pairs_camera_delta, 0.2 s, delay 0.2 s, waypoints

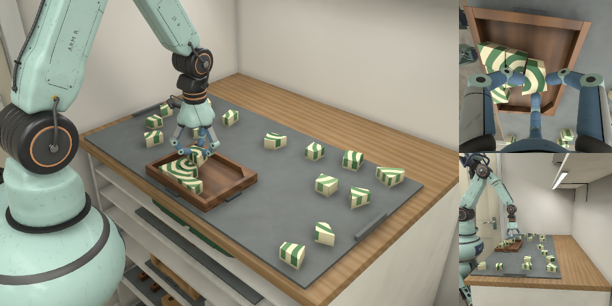R -82 -3 1238, 2 86 51, 94 -19 28, 35, tips 0 -27 133, 23 13 133, -21 12 133. Base. Camera 1592, -3 -85 -52

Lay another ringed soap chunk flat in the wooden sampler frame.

position x=-2 y=+5 z=+2 grip=-14 thumb thumb_x=+0 thumb_y=+8 thumb_z=-4 index index_x=-10 index_y=-8 index_z=-6 middle middle_x=+9 middle_y=-5 middle_z=-6 | base forward=-1 left=+0 turn_left=+0.0
